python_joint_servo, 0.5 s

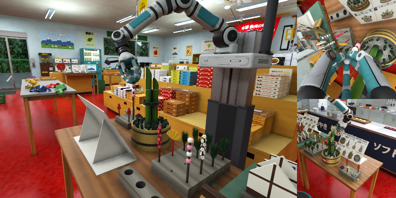R joints 22 54 73 35 71 117, 668 -103 1107, 0 58 -81, -92 -32 -23, 10, tips 0 -12 145, 12 -4 146, 8 11 146, -8 11 145, -12 -4 146. Torso joints 887. Base. Camera 1084 579 1190, -58 -78 -22, -80 59 2
arm.servo_j([0.391, 0.950, 1.274, 0.607, 1.247, 2.048])
arm.gripper.move(0.010)
arm.move_thumb(0.000, -0.012, 0.145)
arm.move_index(0.012, -0.004, 0.146)
arm.move_middle(0.008, 0.011, 0.146)
arm.move_ring(-0.008, 0.011, 0.145)
arm.move_little(-0.012, -0.004, 0.146)
torso.move(0.887)
base.move(0.000, 0.000, 0.000)

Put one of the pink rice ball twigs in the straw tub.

arm.servo_j([0.533, 0.875, 1.410, 0.532, 1.295, 1.935])
arm.gripper.move(0.017)
arm.move_thumb(0.000, 0.010, 0.129)
arm.move_index(-0.021, 0.007, 0.118)
arm.move_middle(-0.012, -0.016, 0.119)
arm.move_ring(0.012, -0.016, 0.119)
arm.move_little(0.020, 0.007, 0.119)
